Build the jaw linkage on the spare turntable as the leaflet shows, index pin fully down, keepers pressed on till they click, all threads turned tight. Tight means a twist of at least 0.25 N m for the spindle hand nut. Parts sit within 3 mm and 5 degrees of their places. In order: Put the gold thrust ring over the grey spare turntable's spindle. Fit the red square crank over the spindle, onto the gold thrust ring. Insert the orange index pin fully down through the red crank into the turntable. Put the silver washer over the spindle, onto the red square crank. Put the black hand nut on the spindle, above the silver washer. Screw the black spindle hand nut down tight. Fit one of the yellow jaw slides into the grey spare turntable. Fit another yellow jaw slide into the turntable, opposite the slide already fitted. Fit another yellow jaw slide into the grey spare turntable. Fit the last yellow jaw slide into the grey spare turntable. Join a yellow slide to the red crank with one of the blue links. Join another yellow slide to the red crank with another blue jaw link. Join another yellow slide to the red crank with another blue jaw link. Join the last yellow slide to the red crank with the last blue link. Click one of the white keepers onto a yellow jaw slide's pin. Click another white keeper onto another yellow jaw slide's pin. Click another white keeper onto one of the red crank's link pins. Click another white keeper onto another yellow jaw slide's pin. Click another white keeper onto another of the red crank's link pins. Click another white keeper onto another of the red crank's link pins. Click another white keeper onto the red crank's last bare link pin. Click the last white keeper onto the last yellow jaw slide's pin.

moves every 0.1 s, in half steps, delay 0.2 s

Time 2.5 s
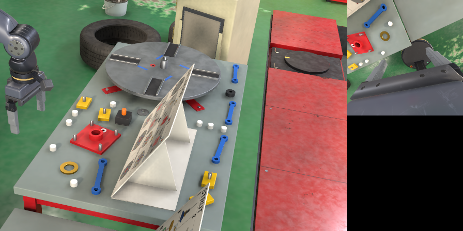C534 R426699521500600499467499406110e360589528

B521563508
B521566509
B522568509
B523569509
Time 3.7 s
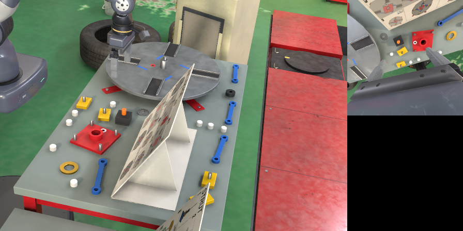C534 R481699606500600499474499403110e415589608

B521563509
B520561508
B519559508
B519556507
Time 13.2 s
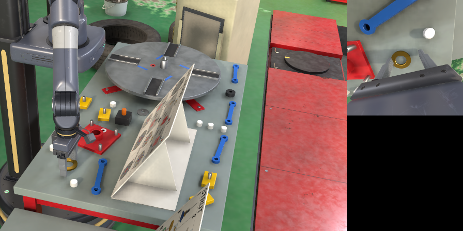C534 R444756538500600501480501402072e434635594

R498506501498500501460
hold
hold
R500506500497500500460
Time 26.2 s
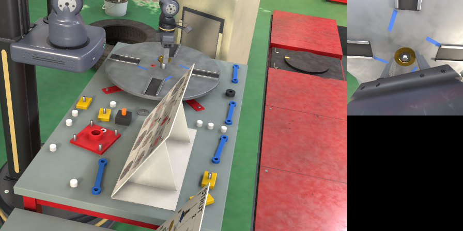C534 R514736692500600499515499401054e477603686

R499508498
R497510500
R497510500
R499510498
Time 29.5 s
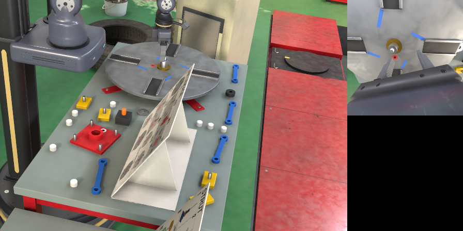C534 R508727677500600499511499401065e467595676

R455516382500510500500
R450522386498510501500
R447526388497510500500
R444530388497512500500
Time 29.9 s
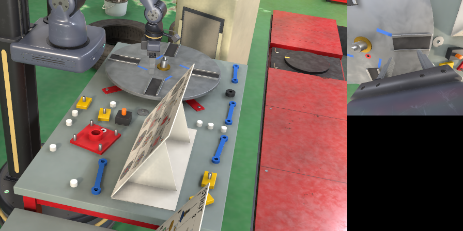C534 R499730652500600500504500400065e466595662

R442528389498512501500
R440526389500512500500
R441520391499510498500
R438514388497510500500
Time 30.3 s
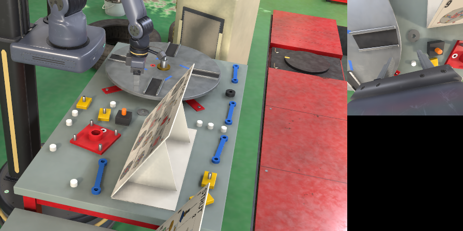C534 R486736629500600501495501400065e463599645

R440504389498510501500
R440498389498510501500
R440492386498510501500
R444490391498508501500
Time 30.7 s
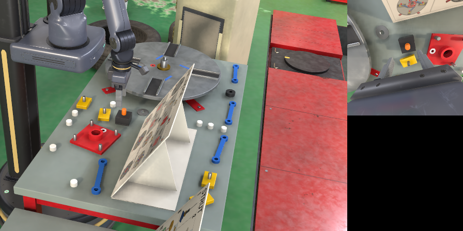C534 R473737605501600501488501401065e454602630

R448494395498508501500
R451502406
R466514430498504501500
R479524455
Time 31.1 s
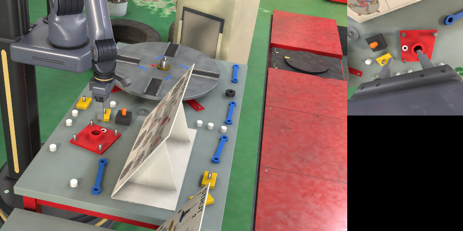C534 R462736583500600501483501402065e445605620

R491524479
R495518494
R499510498
R500502500
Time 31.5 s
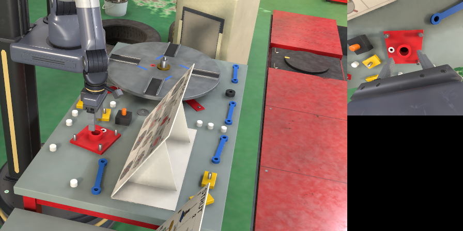C534 R459741577500600501482501402065e444610615

hold
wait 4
R500500503
hold
hold
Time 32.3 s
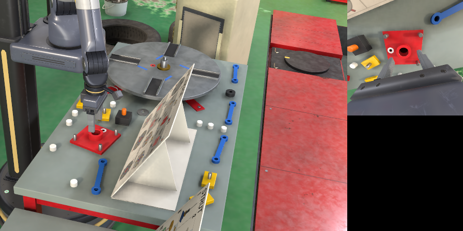C534 R459742577500600500482500402065e444610615

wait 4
R500508503
R501518504
R502532506
R502542506
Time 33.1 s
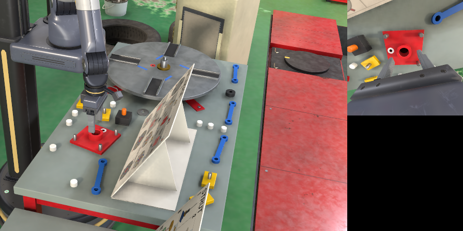C534 R459744577500600500482500402065e445611614

R501540504
R498532501
R498522501
R498514501
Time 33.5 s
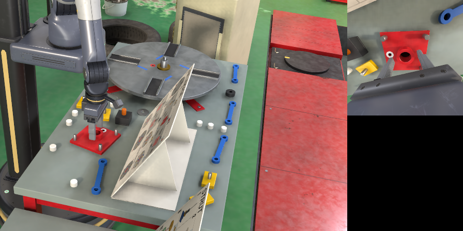C534 R459753578500600500482500402065e447617609

hold
hold
R500498500499500498460
R500500500499500498460
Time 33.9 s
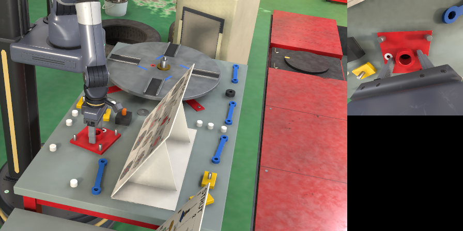C534 R459754578500600500482500402065e447618608

R498500501500500500460
R500498503500500500460
R501498502500500500460
R501498502500500500490
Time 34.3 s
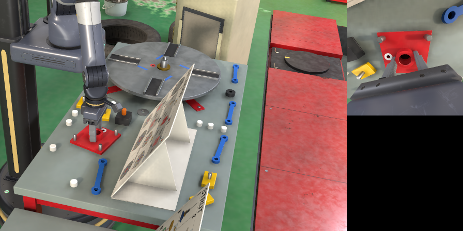C534 R459754578500600500482500402046e447618608

R501496502500500500490
R501484502500500500490
R501468502
R500450500
R498436501
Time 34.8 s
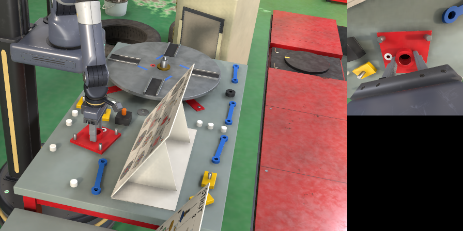C534 R460752578500600500482500402046e447616609

R499446498
R500466500
R498484501
hold
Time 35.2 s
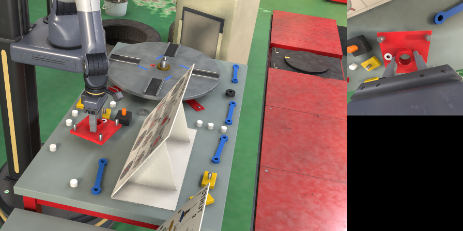C534 R460743578500600500482500402046e445610614

hold
hold
R506482513
R513472528500498500500
R526458556500486500500
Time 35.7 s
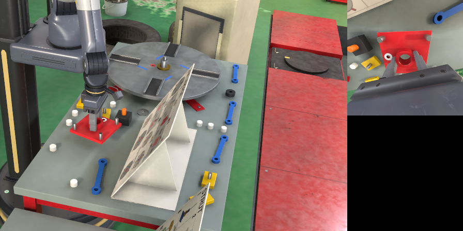C534 R460742579500600500482500402046e445609615

R536450582500474500500
R546444600500462500500
R548448606500454500500
R550452611500448500500
